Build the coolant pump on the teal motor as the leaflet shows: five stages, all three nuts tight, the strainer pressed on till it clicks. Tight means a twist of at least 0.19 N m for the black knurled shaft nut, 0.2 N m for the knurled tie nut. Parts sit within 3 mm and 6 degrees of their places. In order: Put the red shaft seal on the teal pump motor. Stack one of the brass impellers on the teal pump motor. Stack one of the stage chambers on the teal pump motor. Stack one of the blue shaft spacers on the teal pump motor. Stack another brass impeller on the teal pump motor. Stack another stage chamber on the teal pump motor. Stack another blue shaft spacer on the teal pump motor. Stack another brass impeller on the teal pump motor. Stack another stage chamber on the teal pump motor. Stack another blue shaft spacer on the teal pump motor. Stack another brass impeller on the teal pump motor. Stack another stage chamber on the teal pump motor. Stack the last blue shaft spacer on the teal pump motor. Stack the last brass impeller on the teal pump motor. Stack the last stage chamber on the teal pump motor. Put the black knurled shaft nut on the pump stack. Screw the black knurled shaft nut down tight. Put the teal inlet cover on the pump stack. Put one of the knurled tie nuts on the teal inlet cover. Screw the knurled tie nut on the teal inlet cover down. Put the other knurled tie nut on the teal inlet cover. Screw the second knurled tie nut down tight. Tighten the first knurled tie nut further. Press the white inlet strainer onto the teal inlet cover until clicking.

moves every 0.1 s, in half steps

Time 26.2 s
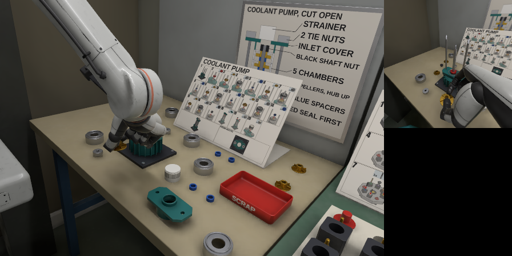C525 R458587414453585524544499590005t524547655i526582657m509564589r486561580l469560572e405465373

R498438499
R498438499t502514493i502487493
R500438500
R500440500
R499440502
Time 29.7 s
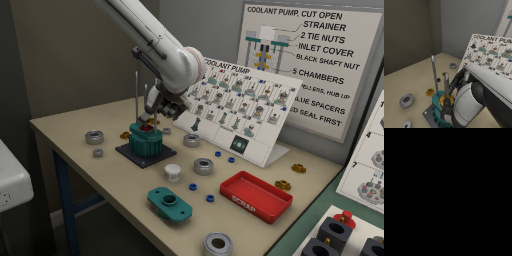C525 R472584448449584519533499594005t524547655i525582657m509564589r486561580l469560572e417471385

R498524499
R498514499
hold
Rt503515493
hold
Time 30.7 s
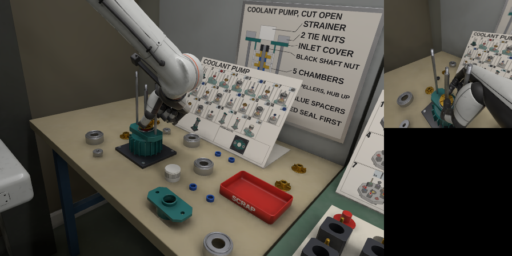C525 R472587448450584519534499594006t523546655i525582657m509564589r486561580l469560572e418472386

Rt501497500i500503500
R498500499t500496500i499503500
Rt500493500i499508500m500499506r500497504l501497503
Rt500493500i499507499m500499508r500496505l500498504
Rt501495500m500500508r500497509l501498508
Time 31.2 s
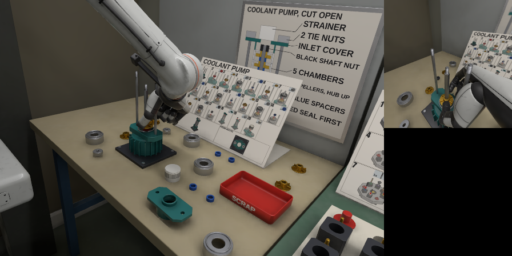C525 R472587448450584519534499594018t524538655i524591657m509563596r486558584l469557576e418472386

Rm500500508r500499507l500499505
R500492500t501500500m500499507r500500506
R500480500m500499505r500500503l500500502
R498458499t500502500r500500503l501500502
R498434499m500500502l501500502
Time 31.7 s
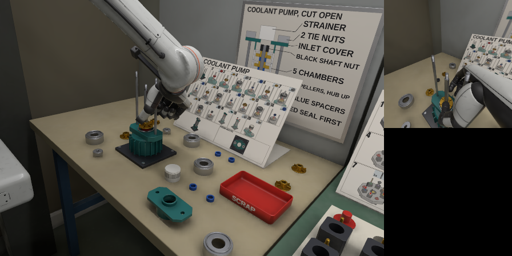C525 R472581448450584519534499594018t525538655i524592657m509562604r486557593l469556582e416470385

R498416499t500502500r500500502l501500502
R498408499
R498406499t500502500l500499502
R498410499t500502500
R498426499t500503500
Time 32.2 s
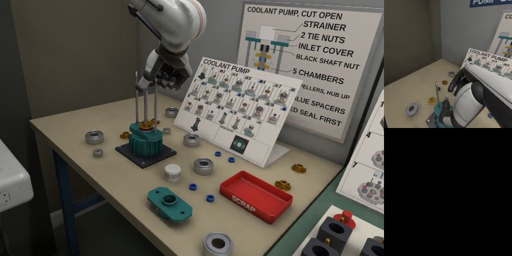C525 R472557448451585519534499594015t525540655i524592657m509562605r486557594l469555585e405465383

R498448499t500502500
R500472500l501500500
hold
hold
hold
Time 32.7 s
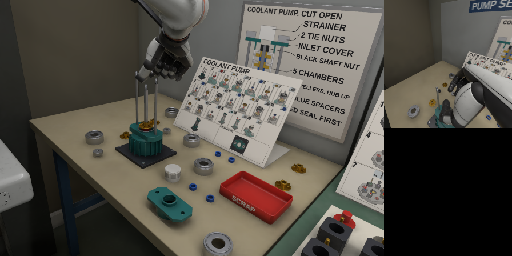C525 R472552448450585518534500594014t525542655i524592657m509562605r486557594l470555585e403464382

hold
Rt500499502i500501503
Rt500490511i498513514
R498498499t499472521i496534521
Rt500456518i498546514
Rt498459508i500536503
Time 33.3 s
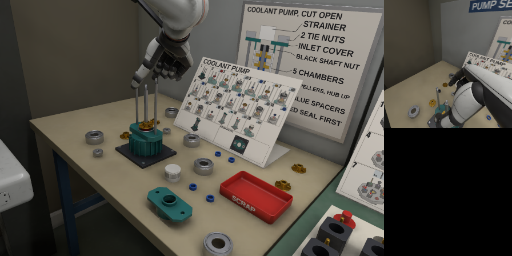C525 R472552448450584518534500594075t524503678i521636678m509562606r486557594l470555585e403464382

Rt497473499
Ri501507499
Rt499495499
Ri500501500
hold
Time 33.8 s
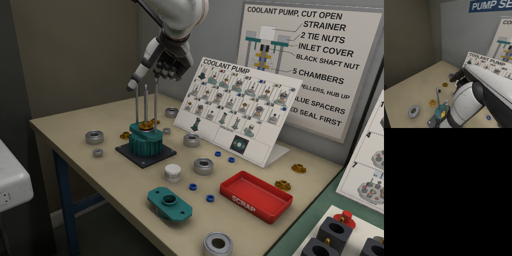C525 R472552448450584518533499594099t521485675i522648676m509562606r486557594l470555585e403464382

R498490499t500510502i499495502
R499476498t500516502i500490502
R510458492500498500500t500516501i500490501
R532444482500496500500t500510500i500489500
R553456471500492500500t500510500i500489500
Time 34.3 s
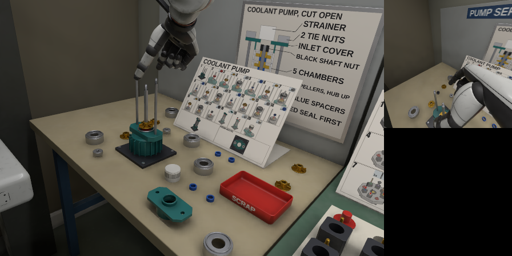C525 R476542445450585517532499595072t522504677i522632678m509562606r486557594l470555585e403464382

R570486463500490500500t500512500i500488500
R575526460499490502500t500511500i500488500
R565560466499490502500t500509500i500489500
R556580469499492502500t500499500i500498500
R553586471500494500500t500507500i500492500m500500497r500500497l500501498
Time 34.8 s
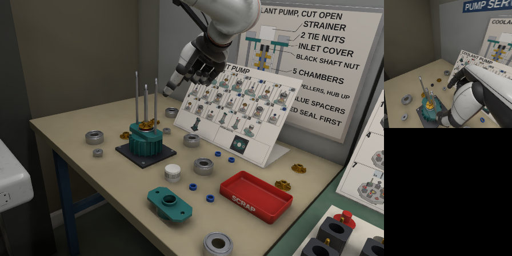C525 R494554436448584513523500597053t522516677i522618678m509562605r486557594l470555584e423474382

R553586471500494500500t500502500i500496500m499500500r499500500l500501500
R553584471501492498500t500503500i500496500r500500501l500500501
R551584470501492498500t500505499i500494499m500500501r500500501l500500501
R551582470501494498500t500500499i499500500
R551586470499494498500i500502500
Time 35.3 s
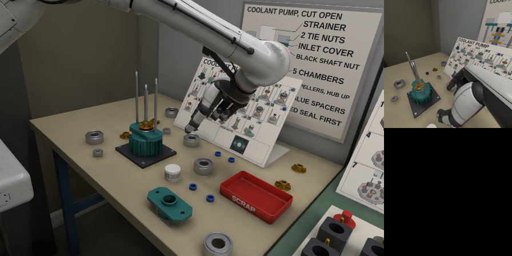C525 R509577427447584510517499599044t522521676i521611678m509562605r486557594l470556584e443491381

R551584472499494498500
R546582475499494498500i500501500
R537582479501494498500
R522570487
R507552496
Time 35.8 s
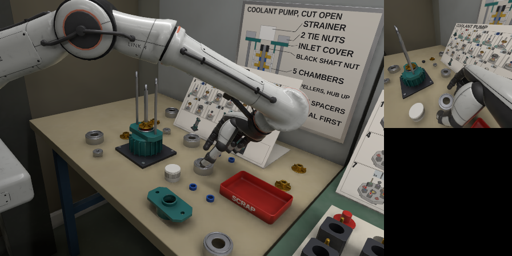C525 R519598422446584507512499599047t522519676i521613678m509562605r486557594l470556584e456513380

R500528500
hold
hold
hold
R497504505
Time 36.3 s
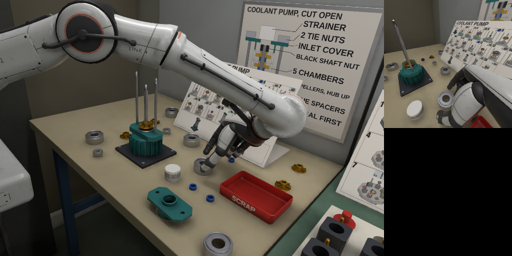C525 R520600422447584507512499599047t522519676i521613678m509562605r486557594l470556584e457514380

R497512510
R497520512498500499500
R499522510
R498522508
R498516501
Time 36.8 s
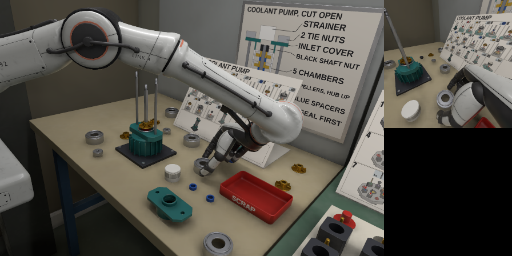C525 R519606425447584506512500599047t522519676i521613678m509562605r486557594l470556584e458517381

R498508499
hold
hold
hold
Rt499506500i500495500
hold
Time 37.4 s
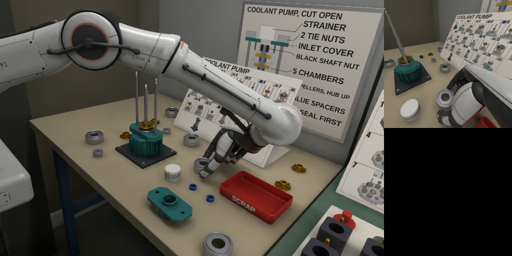C525 R520607425447585506512500599043t521522676i521611678m509562605r486557594l470556584e458517381

Ri500495500
Rt500504500i500495500
Ri500495500
Rt500503501i500495500
Rt500504501i500499500
Rt500502500i500497500
Rt501507499i501491499m500500497r500500497l501500498
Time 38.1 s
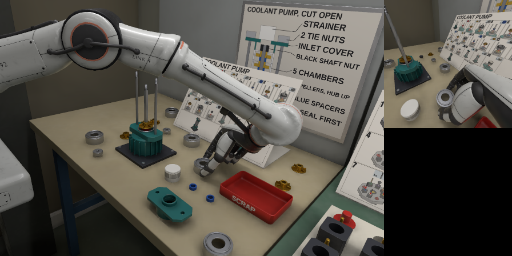C525 R520607425447585506512500599035t521528677i521606678m509562605r486557594l470556584e458517381

Rt502513497i502485497m500500495r500500496l501501496
Rt502514497i502485497r500500496
Rt501516497i501484497m500500495r500500496l501501496
Rm500500496r500500496l501501497
Rm500500496r500501496l500501497
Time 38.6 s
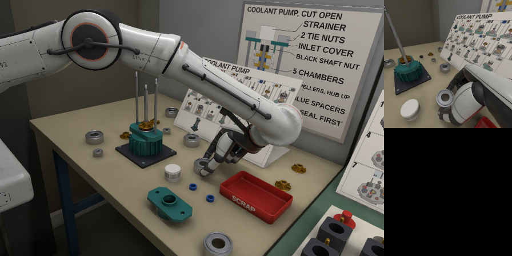C525 R520607425447585506512500599033t521528676i521603678m509562597r486557587l470557578e458517381

Rm500500496r500501496l500501497
R498488499
R498474499m500500496r500501496l500501497
R495458503
R494446507m500501497r499501497l500501497
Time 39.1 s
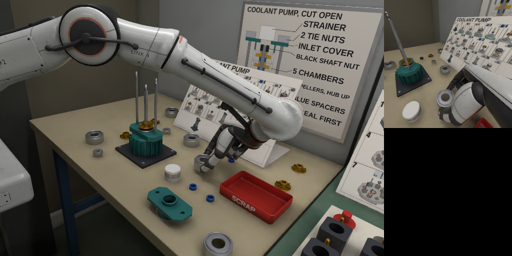C525 R519603425447585507512500599033t521528676i521603678m509562591r486558582l469559574e457515381

R488438515
R479432523500502500500m500502498r499502499
R470428535
R463420546500504500500
R459414551
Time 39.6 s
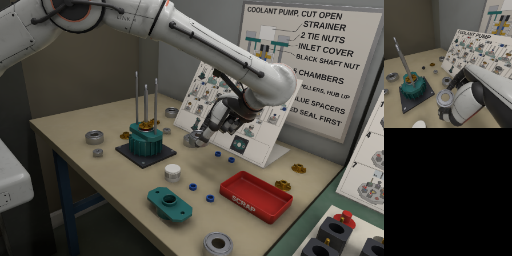C525 R514585432448585508515500599034t521528676i521603678m509564589r486560580l469560572e449500384

R458412551500504500500
R458414551
R459414551502504501500
R459414551501504502500
R458414551501504502500
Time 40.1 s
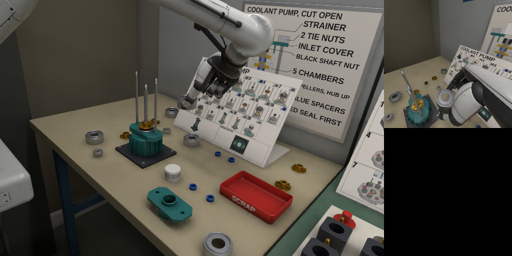C525 R503562447448585509518500598034t521528676i521603678m509564589r485560580l469560572e436485388

R456414548500504500500
R451416543500506500500
R441422526502506501500
R425432501502504501500
R418448474502504501500
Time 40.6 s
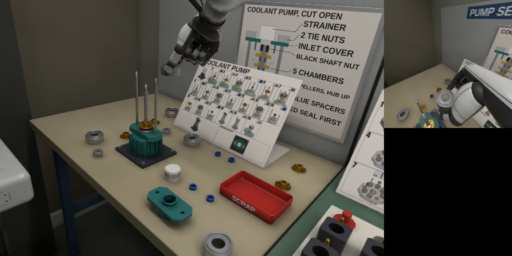C525 R488541455449585512523500597034t521528676i521603678m509564589r485560580l469560572e419472388

R414462457499504502500
R431496457499502502500
R458538470
R481560485
R493554494
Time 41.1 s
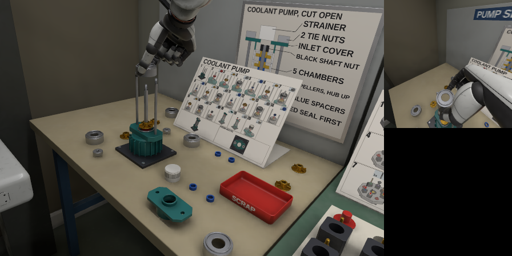C525 R472544447449585514525499597034t521528676i521603678m509564589r485560580l469560572e404465383

R499530498499500502500
R499510498
R499500498
hold
hold
R501506498
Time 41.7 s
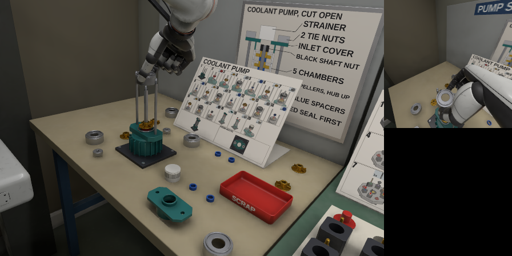C525 R472548447448585514525500597034t521528676i521603678m509564589r485560580l469560572e406465383

R501514498
R501520498
R498520499
R498522499
R498524499
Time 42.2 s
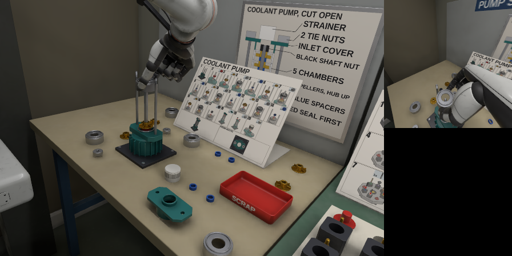C525 R473554447448584513525500597034t521528676i521603678m509564589r485560580l469560572e408466384

R501538498
R501554498
R499570498
R498576499
R498578499
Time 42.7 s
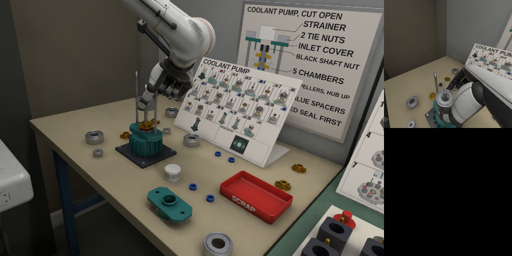C525 R473570447448584513525500597034t521528676i521603678m509564589r485560580l469560572e414469385

R499574498
R498560499
R498542499
R498524499t500516497i503484497r500501499
R498514499
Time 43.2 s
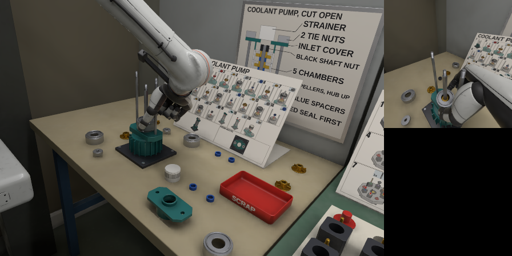C525 R473585447448584514525500597034t520528676i521603678m509564589r486560580l469560572e421473387

hold
R498500499
hold
hold
Rt501508499i501492499
Rt500499500i500499500
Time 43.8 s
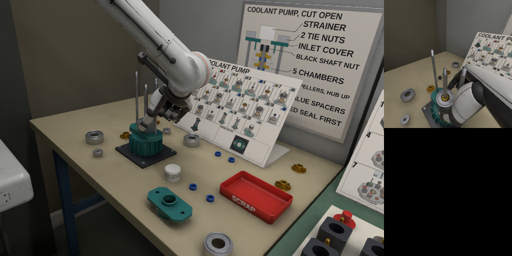C525 R473586447448584514525500597035t520528676i522604678m509564589r486561579l469560572e421473387

Ri500501500
Rt500499500i500501500
Rt500499500i500502500
Rt500498500i500503500
Rt501492500i500508500m500498506r500498505l501498504
Rt502492500i500506500m500497510l500498504
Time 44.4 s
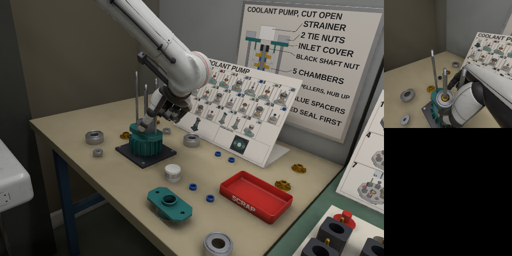C525 R473586447448584514525499597044t520521676i522611678m509563593r486559582l469558574e421473387

Rt502493500m500498511r500496506l501497508
Rt501496500m500500509r500499507l500499505
R498492499r500499506l500500504
R498480499t501500500m500500503r500501505l500500502
R498458499t500501500m500500502r500500503l501500502
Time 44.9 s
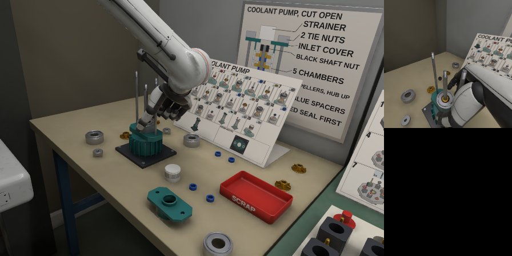C525 R473583447448584514525500597049t522516676i522612678m509562604r486557592l469556582e420473386

R498432499t500502500r500500503l501500502
R498414499l501500502
R498406499t500502501
R498408499l500499501
R498410499t499502500
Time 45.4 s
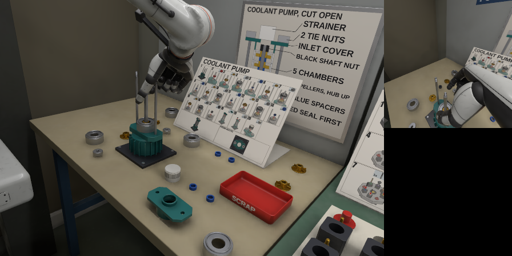C525 R473560447449585514525499597047t522519677i522612678m509562605r486557594l469556584e410467384

R498426499
R500450500
R500472500
hold
hold
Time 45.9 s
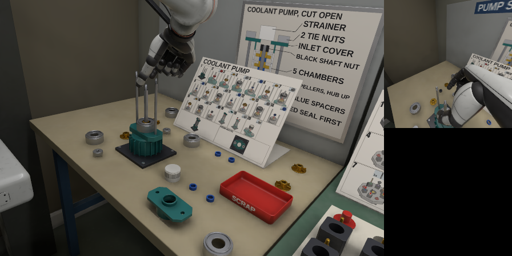C525 R473550447449585514525500597046t521520677i522612678m509562605r486557594l469556584e406466383

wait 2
Ri499501500
Rt500496501i499506501
Rt500485502i499517502
Rt501477501i500527500
Rt501476499i501525497
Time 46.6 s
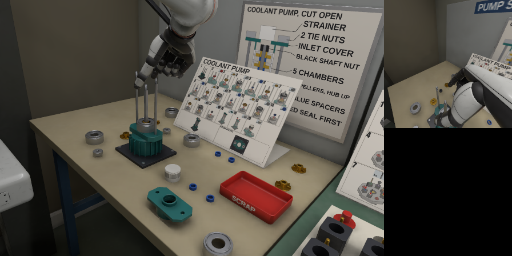C525 R473550447448585514525500597071t521504679i520633680m509562605r486557594l469556584e407466383

Rt500480496i501516496
Rt500488497
hold
hold
hold
hold
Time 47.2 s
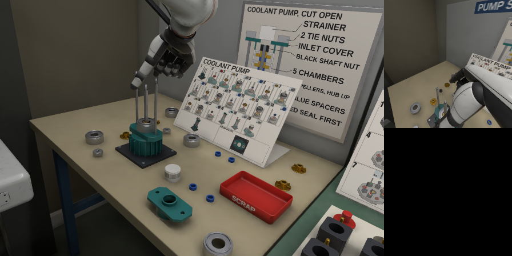C525 R473550447448585514525500597098t522484675i521645677m509562605r486557594l469556584e407466383

R499482498t500511502i500495501
R502466494t500516502i500489501
R520458472499498498500t500515501i500491500
R538460450499494496500t500510500i500494499
R555476432501492496500t500510499i500493499
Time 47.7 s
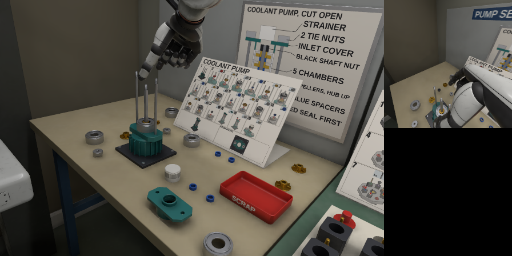C525 R479542440450586512522499597072t522503677i522631678m509562605r486557594l469556584e407466382

R562496421501492496500t500511500i500490500
R562518421499492496500t500511500i500490500
R559534427499490496500t500511500i500489500
R550552435499484489500t500509496i500490498
R544568445498476483500t500508493i500489491
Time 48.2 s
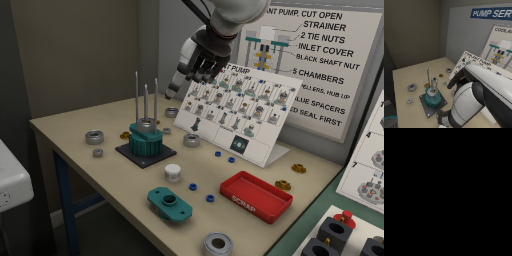C525 R495550420456589508512497599045t522521674i522613677m509562605r486557594l469555584e422473378

R535578453499474481500t500509486i501488482
R532588457498474483500t501507485i502489481
R530590458498476483500t500503492i502490489
R529588460498476483500t501506492i501490496
R530586458499476481500t501511495i500495500
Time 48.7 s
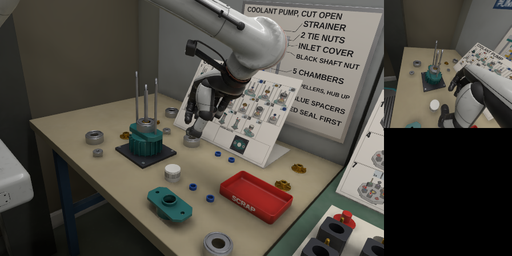C525 R505575408470595498488498599024t523533657i524594656m509562605r486557594l469556584e434483377

R529586460499478481500t501510496i500496500
R524582463500480484500t500503500i500499500
R520576470500482485500t500496501i501496499m500500499r500500499
R511576482t500499500i500499500m499500500r500500499
R504576493499496496500t501501499i500499500
